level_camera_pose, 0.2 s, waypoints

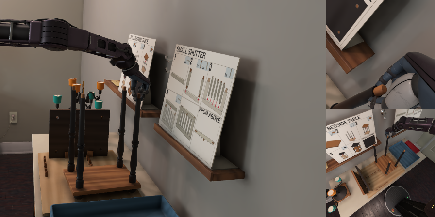R -70 292 1384, 0 100 -1, 83 1 56, 6, tips 12 26 104, 14 53 105, 6 37 58, -8 34 52, -17 33 47. Base. Camera 707, 2 23 97, 100 -9 0
R483573596500600499583501556006t500500500i500500500m500500500r500500500l500500500 B500500500

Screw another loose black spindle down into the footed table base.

R483573596499600499598501517000t502513496i501487496m500500498r500500499l500500498
